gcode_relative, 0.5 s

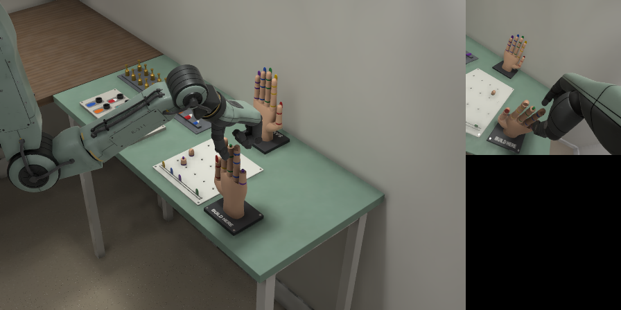R 551 -19 215, 6 3 -100, 98 19 6, 26, tips 19 25 149, 19 88 150, 8 52 89, -13 48 80. Base. Camera 74 -1067 1066, 32 73 -60, 91 -41 0

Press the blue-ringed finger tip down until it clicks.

G91 G1 X2.0 Y-0.4 Z2.1 A-1.5 B3.2 C0.8 S25.9
